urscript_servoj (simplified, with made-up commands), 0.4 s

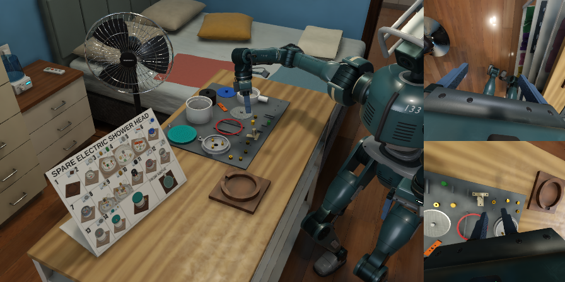R joints 128 102 -112 107 -74 101 -132, 318 -459 956, 6 32 -95, 60 74 29, 30. L joints 135 52 -123 102 -64 90 -125, 436 276 1035, 0 0 -100, 22 -98 0, 110. Torso joints 325. Base. Camera 1212 490 1802, -47 -63 -61, -80 60 0
right: servoj([2.2409, 1.7789, -1.9555, 1.8630, -1.2919, 1.7659, -2.2985])
right: rq_move(186)
left: servoj([2.3603, 0.9134, -2.1439, 1.7880, -1.1150, 1.5626, -2.1827])
left: rq_move(0)
set_torso([0.325])
set_base([0.000, 0.000, 0.0000])

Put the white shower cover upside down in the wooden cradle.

right: servoj([1.9213, 1.9461, -1.7945, 1.7396, -1.3944, 1.6552, -2.4372])
left: servoj([2.3598, 0.9135, -2.1441, 1.7892, -1.1162, 1.5613, -2.1821])
set_torso([0.326])
